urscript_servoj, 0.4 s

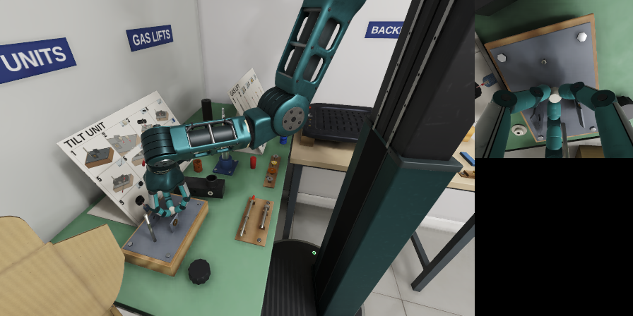R joints -31 13 78 -39 -85 -97, 448 140 80, 1 2 -100, -63 78 1, 13, tips 0 -14 152, 14 8 152, -12 7 152. Torso joints 811. Base. Camera 197 517 529, 14 -81 -57, -99 -16 -1
servoj([-0.5333, 0.2281, 1.3629, -0.6799, -1.4795, -1.6852])
rq_move(233)
set_thumb([0.000, -0.014, 0.152])
set_index([0.014, 0.008, 0.152])
set_middle([-0.012, 0.007, 0.152])
set_torso([0.811])
set_base([0.000, 0.000, 0.0000])

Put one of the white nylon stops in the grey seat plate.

servoj([-0.5460, 0.2405, 1.3368, -0.6912, -1.4468, -1.7327])
rq_move(255)
set_thumb([0.000, -0.007, 0.149])
set_index([0.004, 0.002, 0.146])
set_middle([-0.002, 0.002, 0.147])
set_base([0.000, 0.000, -0.0004])
